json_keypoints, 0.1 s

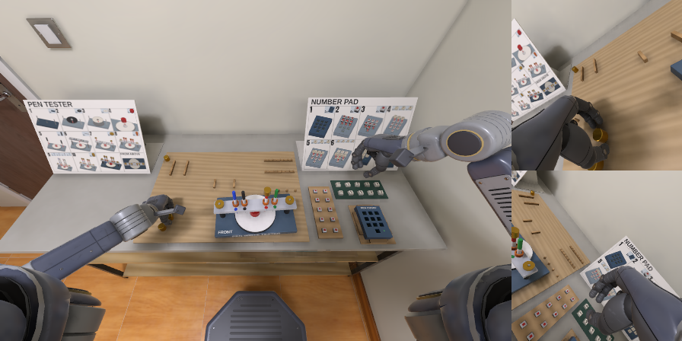R 439 -293 261, 0 0 -100, 93 38 0, 18, tips 15 30 124, 24 64 125, 6 63 126, -10 41 66, -22 39 59. L 411 308 30, 0 0 -100, -97 -25 0, 34, tips 15 -22 124, 24 -71 125, 7 -71 125, -10 -40 66, -22 -39 60. Base. Head 0 52. Camera 108 0 675, 62 0 -79, 0 -100 0
{"right": {"points": [439.5, -293.4, 380.9, 421.5, -300.4, 260.9, 456.7, -286.1, 260.8], "thumb": [14.9, 30.4, 124.1], "index": [24.2, 63.6, 125.3], "middle": [6.2, 63.3, 125.7], "ring": [-9.6, 40.7, 65.5], "little": [-21.7, 39.5, 59.3]}, "left": {"points": [410.3, 308.7, 150.5, 384.7, 301.7, 30.4, 436.6, 315.2, 30.5], "thumb": [15.2, -22.5, 124.4], "index": [24.1, -70.9, 125.4], "middle": [6.6, -71.5, 125.3], "ring": [-10.2, -40.3, 65.5], "little": [-21.6, -39.3, 59.5]}, "base": [0.0, 0.0, 0.000], "head": [0.000, 0.902]}

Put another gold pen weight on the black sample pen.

{"right": {"points": [439.5, -293.4, 380.8, 421.6, -300.3, 260.9, 456.6, -286.1, 260.8], "thumb": [15.0, 30.3, 124.1], "middle": [6.2, 62.5, 125.8], "ring": [-9.7, 40.6, 64.7], "little": [-21.4, 39.4, 58.7]}, "left": {"points": [410.2, 308.7, 150.2, 387.3, 302.4, 30.2, 433.8, 314.5, 30.3], "thumb": [15.2, -26.5, 124.4], "index": [24.1, -66.9, 125.4], "middle": [6.6, -67.5, 125.3], "ring": [-10.3, -40.3, 65.7], "little": [-21.3, -39.0, 58.7]}}
